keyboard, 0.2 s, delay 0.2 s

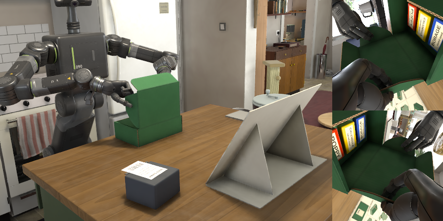R -151 351 1302, 58 43 -70, 77 1 64, 0, tips 15 42 122, 23 54 123, 9 56 123, -10 43 56, -22 42 51. L 21 353 1462, 65 43 -63, 70 -1 72, 0, tips 14 -42 122, 22 -53 123, 5 -55 123, -10 -43 56, -22 -42 51. Base. Camera 521, -1 28 96, 100 4 0

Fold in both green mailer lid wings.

R> a2 f6 w10 k3 e3 l2 index 0 -1 0 L> a10 f7 w4 k2 q2 l2 index 0 1 0
